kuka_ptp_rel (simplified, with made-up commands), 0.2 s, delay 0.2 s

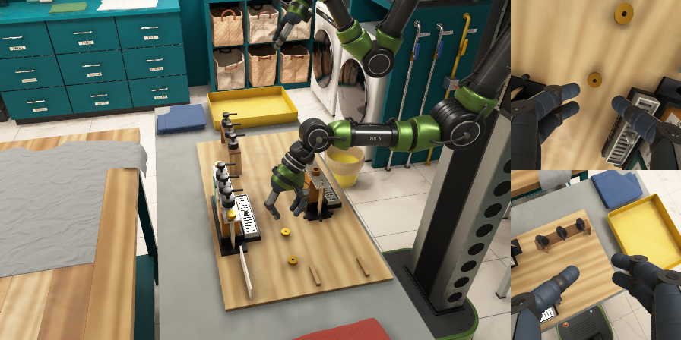R joints 16 11 137 36 -113 107, 516 -303 406, 43 -25 -87, -35 -93 9, 36, tips 0 -27 146, 12 25 146, -12 25 146. L joints -9 13 81 -16 -56 -154, 610 159 101, 1 0 -100, 98 21 1, 35, tips 0 27 146, 12 -26 147, -12 -26 147. Torso joints 838. Base. Camera 856 943 835, -16 -79 -59, -98 21 -1

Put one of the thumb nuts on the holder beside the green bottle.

R: PTP_REL {A1 -0.04, A2 0.05, A3 -0.11, A4 -0.04, A5 0.04, A6 -0.01}
R: GRIP(36.1)
L: PTP_REL {A1 0.01, A2 0.08, A3 -0.14, A4 0.01, A5 0.04, A6 0.00}
L: GRIP(35.4)
